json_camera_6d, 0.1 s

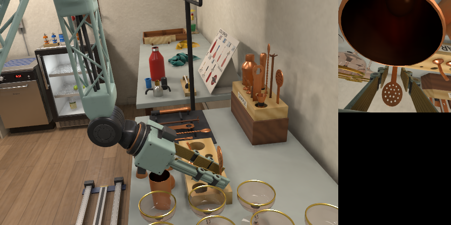R 135 175 850, 86 42 27, -7 -43 90, 48. Camera 613, -8 -90 -43
{"arm": {"position": [0.135, 0.175, 0.850], "rotation": [-0.498, 0.798, 0.339, -0.073, -0.427, 0.901], "gripper": 0.048}}

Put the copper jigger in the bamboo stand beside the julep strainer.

{"arm": {"position": [0.129, 0.172, 0.849], "rotation": [-0.500, 0.793, 0.348, -0.060, -0.433, 0.900], "gripper": 0.048}}
